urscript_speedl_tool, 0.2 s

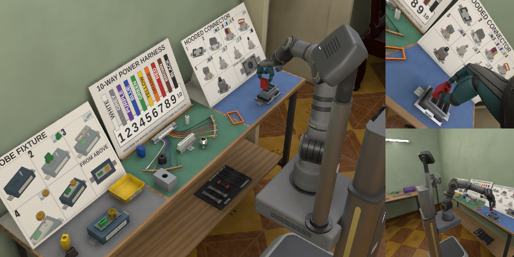R 264 1268 1823, 0 100 0, -78 0 63, 13, tips 13 21 104, 13 55 105, 6 38 52. Base. Camera 1372, -1 64 77, 100 2 0

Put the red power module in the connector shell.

speedl(in_tool([-0.028, -0.005, 0.030, 0.00, 0.00, 0.00]), a=5)
rq_move(254)
set_thumb([0.000, 0.000, 0.000])
set_index([0.000, 0.000, 0.000])
set_middle([0.000, 0.000, 0.000])
set_base([0.000, 0.000, 0.00])
